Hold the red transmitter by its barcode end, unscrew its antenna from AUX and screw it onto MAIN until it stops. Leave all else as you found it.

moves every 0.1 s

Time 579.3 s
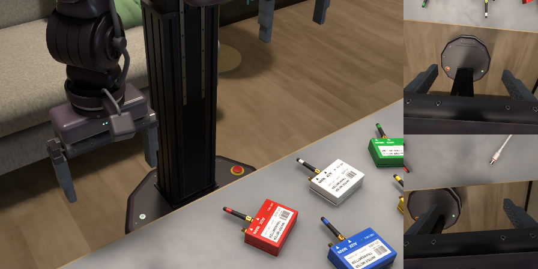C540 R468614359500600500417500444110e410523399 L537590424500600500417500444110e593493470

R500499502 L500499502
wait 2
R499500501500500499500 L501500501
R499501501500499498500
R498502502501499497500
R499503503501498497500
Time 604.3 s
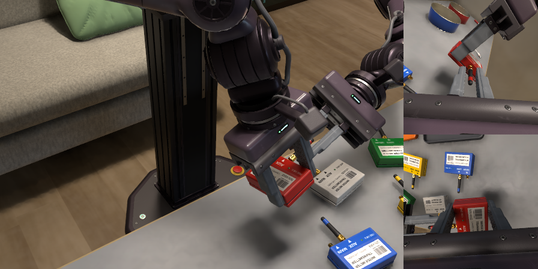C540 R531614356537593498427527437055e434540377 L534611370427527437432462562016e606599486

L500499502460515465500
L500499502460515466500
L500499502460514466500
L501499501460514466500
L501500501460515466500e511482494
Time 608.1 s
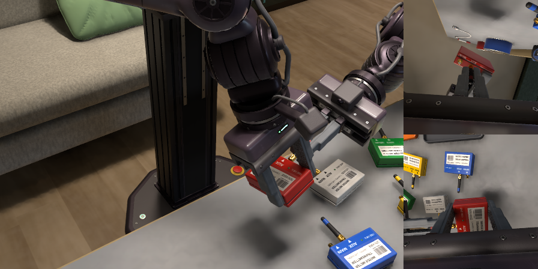C540 R531614356537593498428527437055e434540377 L534611370428527437569525432006e621572478

L501499501539485534500e496513504
L500499501540485535500
L500499501540485535500
L500499502539485534500
L500499502539485534500
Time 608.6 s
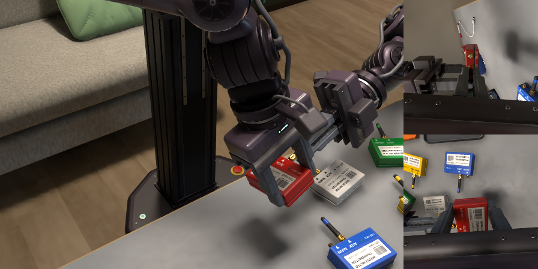C540 R531614356537593498428527437055e434540377 L534611370428527437537593498006e619580482

L500499502540485535500
L500499501540485535500
L500499501539485534500e492513502
L500499501539485534500
L500499502540485534500
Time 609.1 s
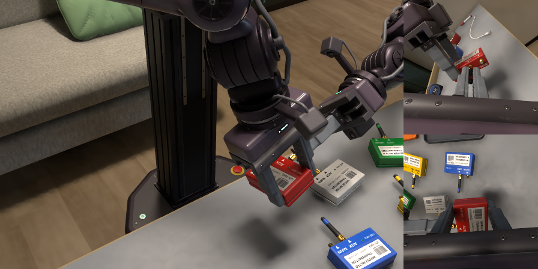C540 R531614356537593498428528437055e434540377 L534611370428527437468568566006e615589484

L500499502540485534500
L500499501539485535500
L500499501539485535500
L500499501540485534500e489513500
L500498501540485534500
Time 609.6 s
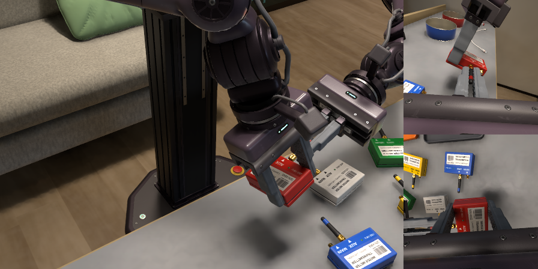C540 R531614356537593498428528437055e434540377 L534611370428527437431475568006e608598486

L500498501539485535500
L500499501539485535500
L500499501539485534500
L500499501540485534500
L500499501540485535500e485510498
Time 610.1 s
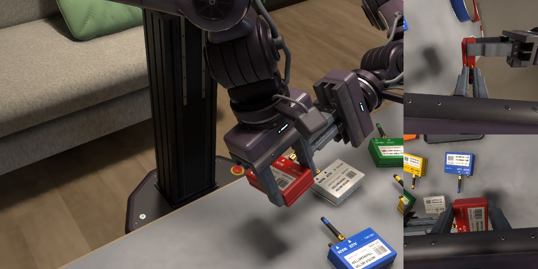C540 R531614356537593498427528437055e434540377 L534611370428528437462407502006e599606487

L500499501536486532510
L500499501522491520500
L501499501508497507500
hold
hold
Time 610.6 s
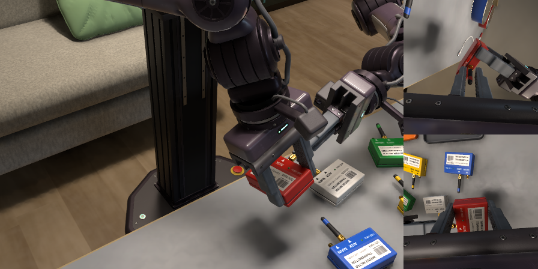C540 R531614356537593498427527437055e434540377 L534611370428528437495406465016e595608486

hold
L499499502497501498500
L500499502483506485500
L500499501467512472500
L501499501461515467500
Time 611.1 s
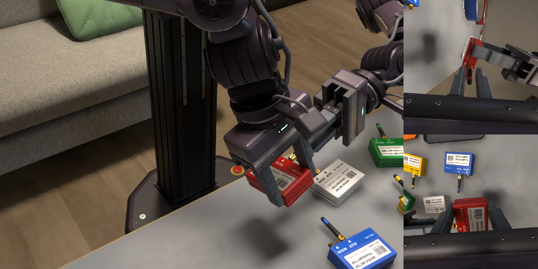C540 R531614356537593498427527437055e434540377 L534611370428527437471405492016e598606487

L501500502460515466500
L501499502460515465500
L500499501460515466500
L500499501460515466500e516483496
L500499502460514466500
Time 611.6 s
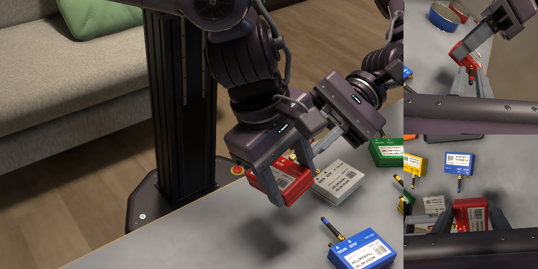C540 R531614356537593498427527437055e434540377 L534611370427527437432462563016e607599486

L500498502460514466500
L500499502460515465500
L501499501460515465500
L500499501460515466500
L500500502461514466500
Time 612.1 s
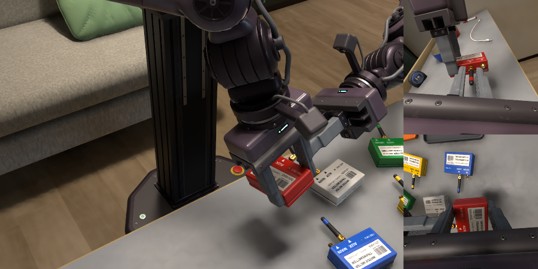C540 R531614356537593498427527437055e434540377 L534611370427527437460558571016e613591484

L501500502461514466500e511482494
L500499501460515465500
L500499501460515465500
L500499502460515466500
L500499502460515466500
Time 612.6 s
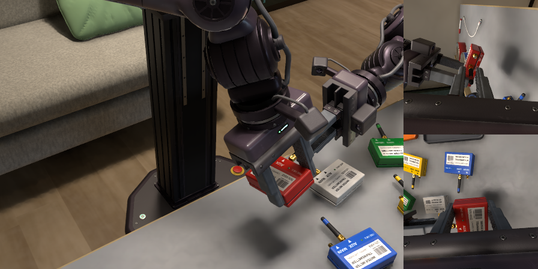C540 R531614356537593498427527437055e434540377 L534611370428527437528595509016e619582482

L500499502460515466500
L500499501460515466500
L501499501460515465500e505481492
L501499501460515465500
L500499502461515466500
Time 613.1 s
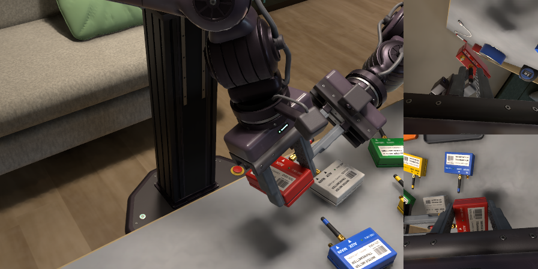C540 R531614356537593498427527437055e434540377 L534611370428527437569537438016e621572478

L500500502461515466500
L500499501460515466500
L500499501460515466500
L500499501460515466500e500481490
L500499502463514468500
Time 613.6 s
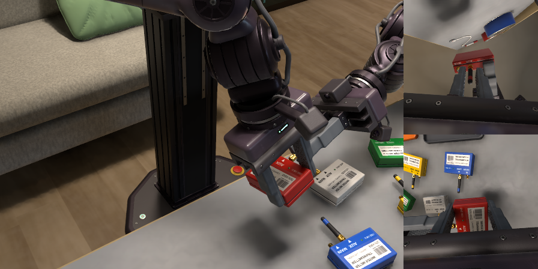C540 R531614356537593498427527437055e434540377 L534611370428527437540442429016e622563474

L500499502477508480500
L500499502492503493500
hold
L501499501500500501483
hold
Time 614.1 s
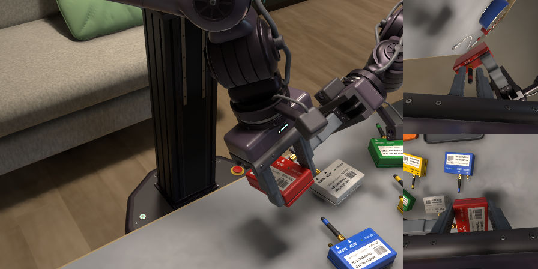C540 R531614356537593498427527437055e434540377 L534611370427527437523423440016e622560473

hold
hold
hold
L500499501
hold
hold
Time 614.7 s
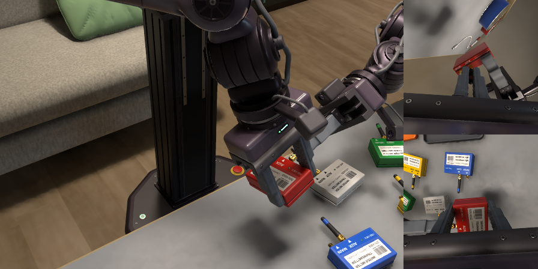C540 R531614356537593498427527437055e434540377 L534611370427527437523423440006e622561473

L500499501517493514500
L500499501534487529500
L500499501539485534500
L500499501539485534500
L500499501539485534500
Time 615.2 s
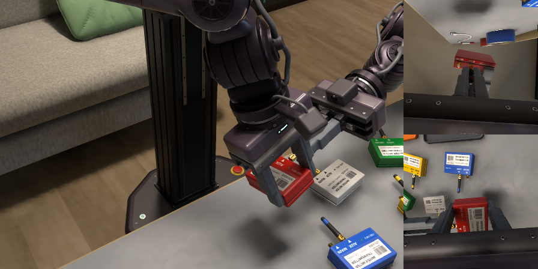C540 R531614356537593498427527437055e434540377 L534611370427528437564495424006e622568477

L500499501539485535500
L500499501539485535500e497514505
L500499501540485534500
L500499501540485534500
L500499501539485534500
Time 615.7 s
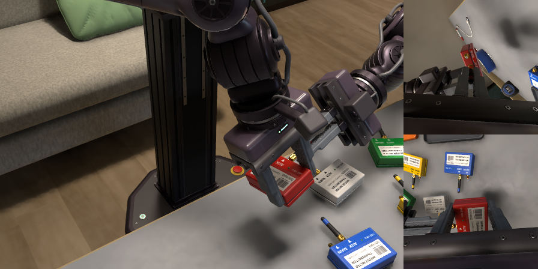C540 R531614356537593498427527437055e434540377 L534611370427527437553580474006e620576480

L500499501539485534500
L500499501540484535500
L500499501540484535500
L500499501540485534500
L500499501539485534500
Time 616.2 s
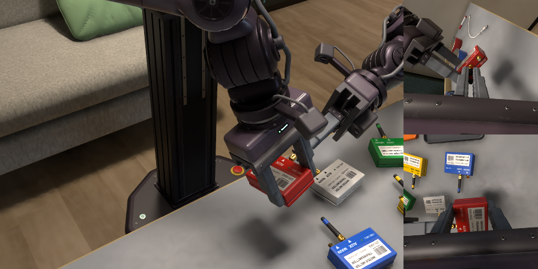C540 R531614356537593498428528437055e434540377 L534611370428528437489586550006e616586483

L500499501539485535500e491513502
L500499501539485535500
L500499501540485534500
L500499501540485534500
L500499501539485534500
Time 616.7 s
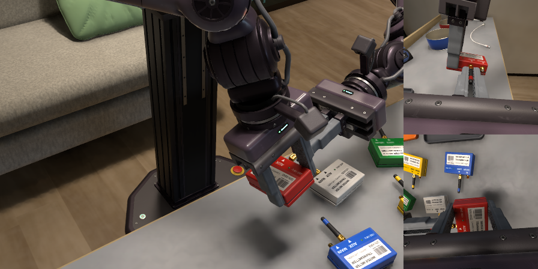C540 R531614356537593498428528437055e434540377 L534611370428527437436505576006e611594486

L500499501539485535500
L501499501540485535500
L501498502540485534500e488512500
L501498502539485534500
L500498502539485535500
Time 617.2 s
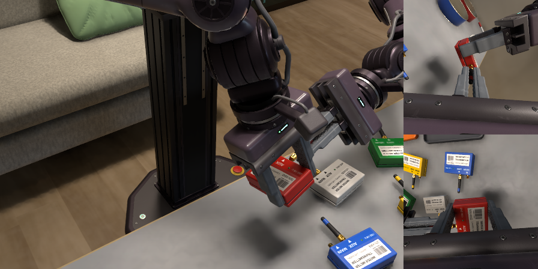C540 R531614356537593498427527437055e434540377 L534611371428527437447420526006e603602487

L500499502539485535500
L501499502539485534500
L501499501537486532500
L500499502523492520500e493504497
L500499502508497507500
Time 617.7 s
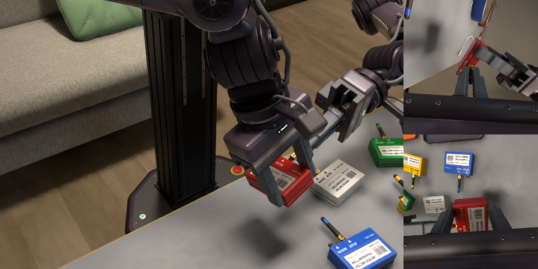C540 R531614356537593498427527437055e434540377 L535611371428527437494406466006e595608487

hold
hold
L502499504
L503499507
L501500509
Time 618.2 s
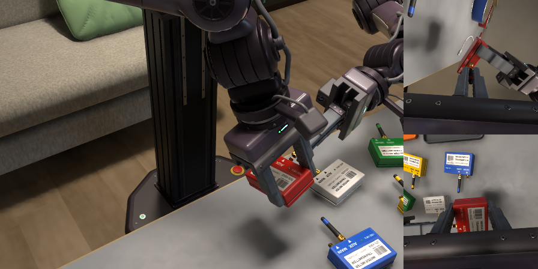C540 R531614356537593498427527437055e434540377 L535611372428527437495406466006e596608488

L498500510
L495501510
L494502509
L494502506
L495502504
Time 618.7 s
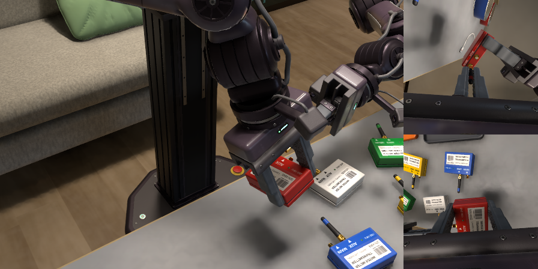C540 R531614356537593498427527437055e434540377 L533612376428527437495406466006e595610492

L496501502
hold
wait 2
L500499500
L498499499
L496500498
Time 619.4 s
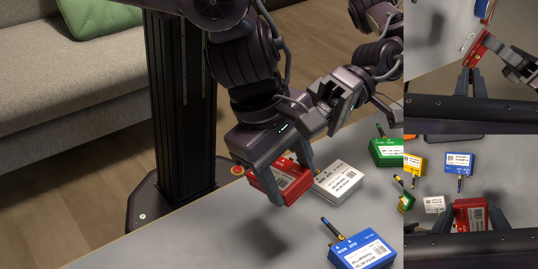C540 R531614356537593498427527437055e434540377 L531612376428527437495406466006e595610492

L496501498497501497500
L498500499483507486500
L500500500468512473500
L500499501461514466500
L500499501460515465500
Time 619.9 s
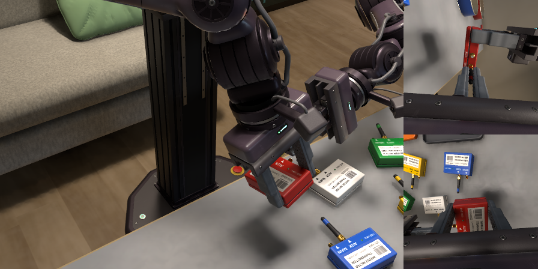C540 R530614356537593498428527437055e434540377 L531613375428527436459409508006e599607491

L499499501460515465500
L499499501460515466500e518484495
L500499501461515466500
L500499501461515465500
L500499501460515465500
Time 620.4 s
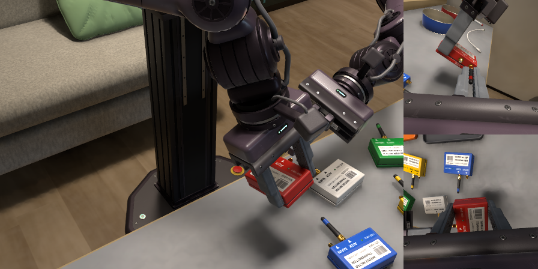C540 R531614356537593498427527437055e434540377 L531613375427527437432481570006e608599489

L499499501460515465500
L499499501460515465500
L500499501460515466500
L500499501460515466500
L499499501460514465500e510483493
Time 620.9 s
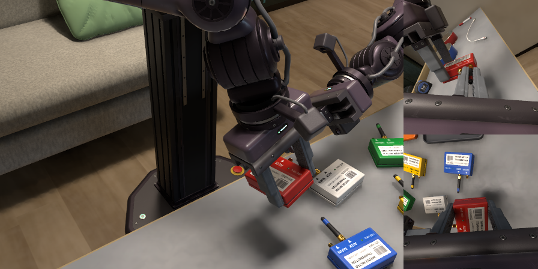C540 R530614356537593498428527437055e434540377 L531613375427527437472573563006e614591487

L499499501460514465500
L500499501460515466500
L500500501461515466500
L500499501460515465500
L500499501460515465500
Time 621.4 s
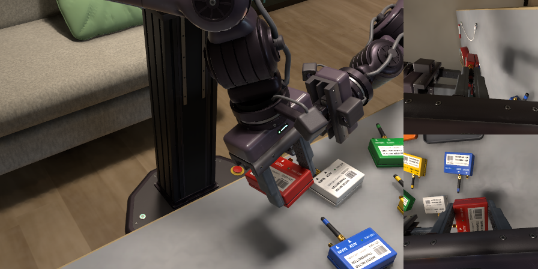C540 R531614356537593498428527437055e434540377 L531613375428527437541591492006e619583484

L500499501460515465500e506482491
L500499502460515466500
L500499502460515466500
L501499502460515466500
L501499502460515465500
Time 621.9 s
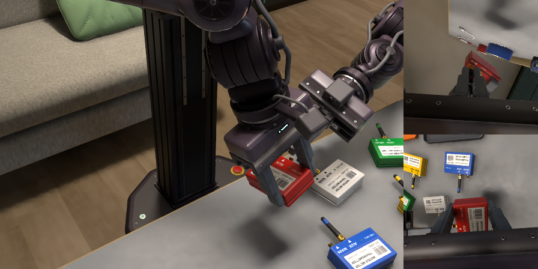C540 R531614356537593498427527437055e434540377 L531613375427527437568519429006e622574481

L501499502461515465500
L501499502461515466500e502482491
L501499502460515466500
L501499502463514468500
L501499502477508480500
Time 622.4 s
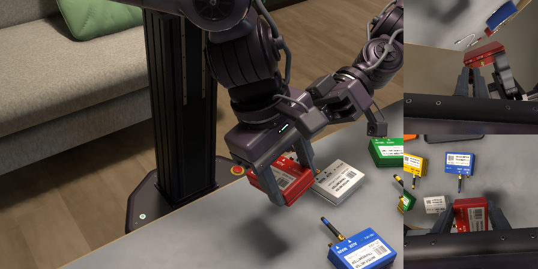C540 R531614356537593498427528437055e434540377 L531613375427527437529429436006e623565477

hold
hold
L502499502500500500500
hold
L501499502500500500510
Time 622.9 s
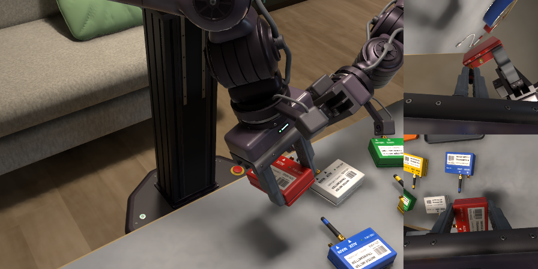C540 R531614356537593498427528437055e434540377 L531612375428527437523423441006e623564476

hold
hold
hold
hold
hold
L500500502503499503500
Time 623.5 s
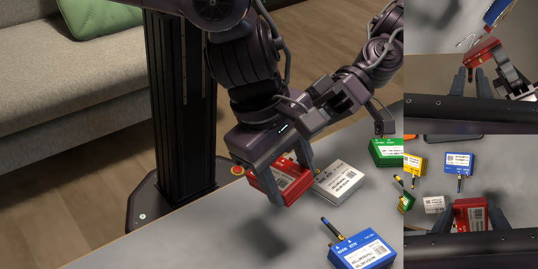C540 R531614356537593498427527437055e434540377 L531612375428527437523423440016e623564476

L500500501517493515500
L500499501532488528500
L500499501538486533500
L500499501539485534500e498514505
L499499500540485535500
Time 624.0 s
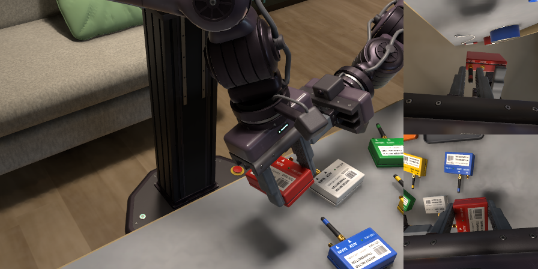C540 R531614356537593498427527437055e434540377 L531613375428527437562484423016e622570479

L499499500540485535500
L500500501540485534500
L500499502539485534500
L500499502539485534500
L500499501540485534500
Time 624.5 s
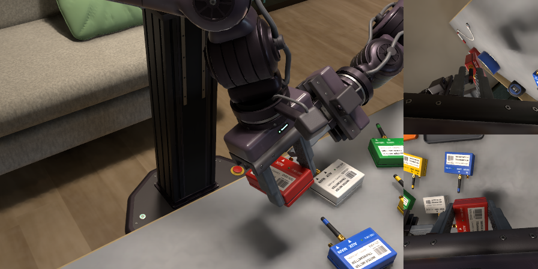C540 R531614356537593498427527437055e434540377 L531613375427527437558574466016e620580483

L500499501540485535500e494513504
L500499501539485535500
L500499501539485534500
L500499502540485534500
L500499502540485534500
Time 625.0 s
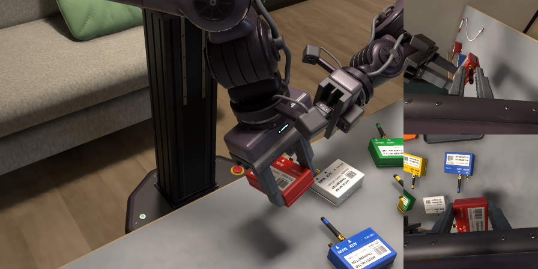C540 R531614356537593498427527437055e434540377 L531613375428527437496590544016e616588486

L500500502539485534500
L500500501539485534500e491513502
L500499501540485535500
L500498501540485535500
L500499502540485535500
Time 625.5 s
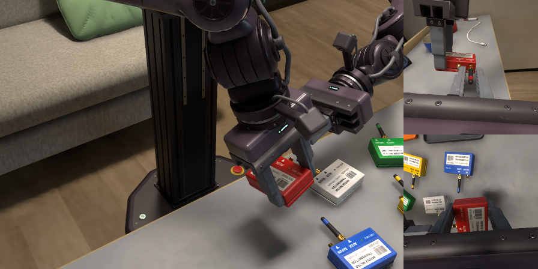C540 R531614356537593498427527437055e434540377 L531613375428527436438515577016e610596489

L500500501539485534500
L500500501539486534500
L500499501539486535500e487511500
L500499501540485535500
L500499502540485534500
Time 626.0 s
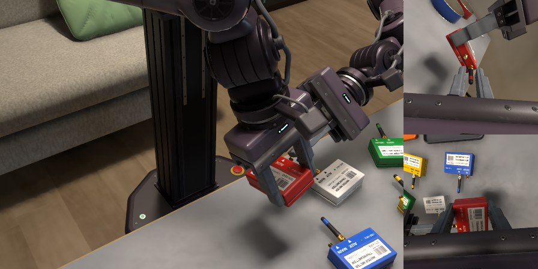C540 R531614356537593498427527437055e434540377 L531613375428527437443425534016e603604490

L500499502539485534500
L500499501539485534500
L500499501537486532500
L500499501523492520500
L501500501508497507500
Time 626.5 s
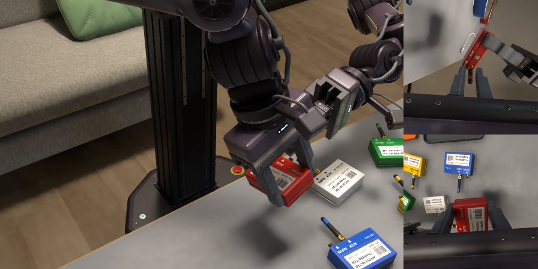C540 R531614356537593498427527437055e434540377 L530613375428528437493406466016e594610491

L501499501
L500499502499500500483
hold
hold
hold
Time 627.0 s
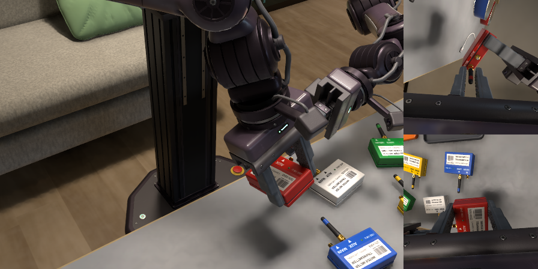C540 R531614356537593498427527437055e434540377 L531613375428527437495406466007e594610491

hold
hold
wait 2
L500499501483506485500
L500499501466513471500e519488497
L501499501461515466500
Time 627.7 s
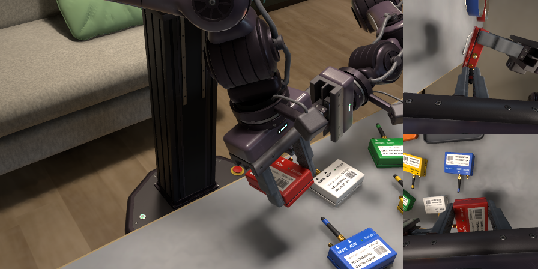C540 R531614356537593498427527437055e434540377 L530613375428527437472404492006e598608491

L501499502460515465500
L500499502460515465500
L500499502461515466500
L500499501461515466500
L500499501460515465500
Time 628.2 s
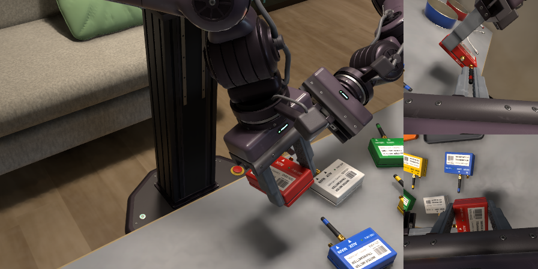C540 R531614356537593498427527437055e434540377 L531613375427527437432462562006e606601490

L500499501460515465500
L500499502460515465500e514483495
L500499502460515466500
L500499501460515466500
L500499501460515465500
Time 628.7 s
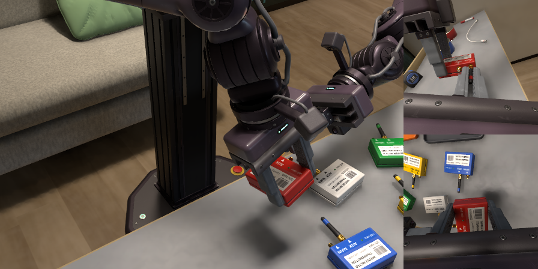C540 R531614356537593498428527437055e434540377 L531613375427527437460558571006e613593488

L500499502460515465500
L500499502460515466500
L500499502460515466500e509483493
L500499501460515465500
L500499501460514465500
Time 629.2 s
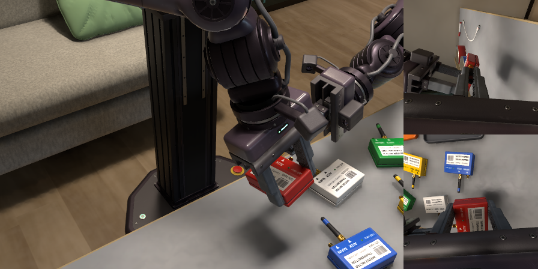C540 R531614356537593498428527437055e434540377 L531613375427527437529595508006e618584485

L500499502460514466500
L500499502461515466500
R500499501500501500500 L500499501461515466500
L500499501460515465500e505482491
L500499501460515465500
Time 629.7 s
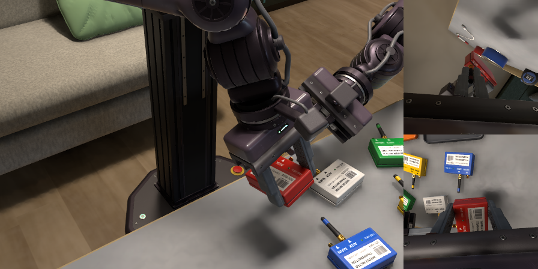C540 R531614356537593498427527437055e434540377 L531613375428527437569538438006e621575481

L500499502460515466500
L500499502460515466500
L500499502460515465500
L500499501460515465500
L500499501463514468510e500483490
